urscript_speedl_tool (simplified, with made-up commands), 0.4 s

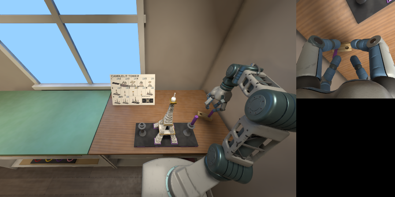R 431 511 433, -2 100 0, -23 0 97, 40, tips 0 -29 158, 29 0 157, 0 30 157, -29 0 157. Base. Head 0 45. Camera 754, 0 71 71, 100 0 0

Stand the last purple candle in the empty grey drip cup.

speedl(in_tool([-0.180, 0.070, 0.109, 0.01, -0.01, 1.07]), a=5)
rq_move(191)
set_thumb([0.000, 0.000, 0.000])
set_index([0.000, 0.000, 0.000])
set_middle([0.000, 0.000, 0.000])
set_ring([0.000, 0.000, 0.000])
set_base([0.000, 0.000, 0.000])
set_head([0.00, 0.00])
